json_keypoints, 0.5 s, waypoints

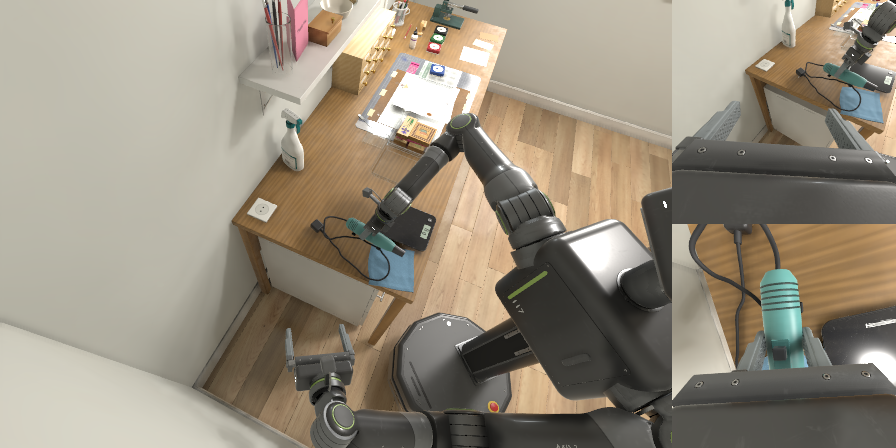R 304 -497 838, 28 -14 -95, -80 -58 -15, 44. L 599 -178 1072, -14 -88 -45, -96 22 -13, 110. Camera 664 -5 1848, -23 -47 -85, -94 35 6
{"right": {"points": [269.8, -480.1, 952.2, 329.2, -478.4, 843.1, 277.9, -515.7, 833.4]}, "left": {"points": [616.3, -71.7, 1125.8, 536.6, -163.0, 1063.2, 661.7, -192.1, 1080.7]}}

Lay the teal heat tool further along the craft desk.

{"right": {"points": [245.2, -403.5, 935.6, 297.6, -406.8, 825.2, 259.8, -433.9, 818.1]}, "left": {"points": [616.0, -71.8, 1126.0, 536.3, -163.0, 1063.3, 661.5, -192.2, 1080.8]}}
